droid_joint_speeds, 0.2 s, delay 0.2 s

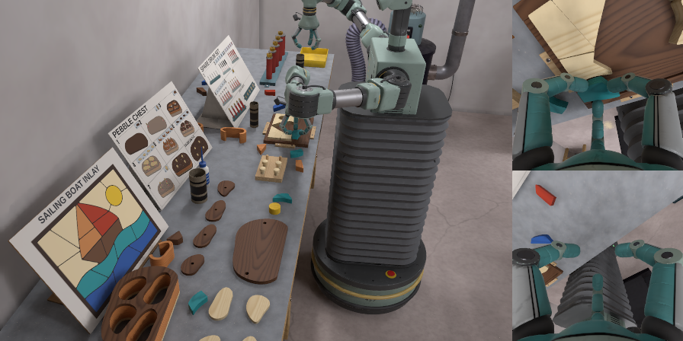R joints 129 69 -100 117 -116 136 -15, 360 -361 225, 0 0 -100, -97 -26 0, 55, tips 0 -35 137, 31 18 137, -31 18 137. L joints 97 35 -98 126 -118 99 -28, 384 123 37, -1 -1 -100, 3 -100 1, 31, tips 0 23 132, 21 -11 133, -21 -12 132. Torso joints 329. Base. Camera 347 1820 981, 10 -83 -55, -99 -11 0

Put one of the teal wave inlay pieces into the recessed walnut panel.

[0.00, 0.00, 0.00, 0.00, 0.00, 0.00, 0.00, 0.61, 0.000, 0.000, 0.000, 0.000, 0.000, 0.000, 0.000, 0.000, 0.000, -0.03, 0.01, -0.03, -0.04, -0.02, -0.03, -0.03, 0.88, 0.000, 0.000, 0.000, 0.000, 0.000, 0.000, 0.000, 0.000, 0.000, 0.000, 0.000, 0.000, 0.00]
